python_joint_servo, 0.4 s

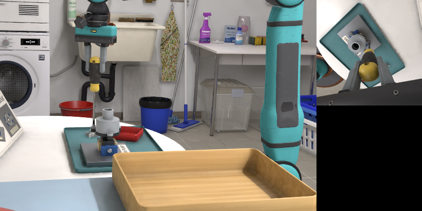R joints 7 -2 100 0 82 109, 632 -73 978, 0 0 -100, 89 -45 0, 31. Camera 874 1430 1217, -27 -94 -22, -96 27 5
arm.servo_j([0.126, -0.036, 1.748, 0.000, 1.424, 1.910])
arm.gripper.move(0.031)

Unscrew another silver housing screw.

arm.servo_j([0.129, -0.031, 1.747, 0.000, 1.428, 0.912])
arm.gripper.move(0.023)
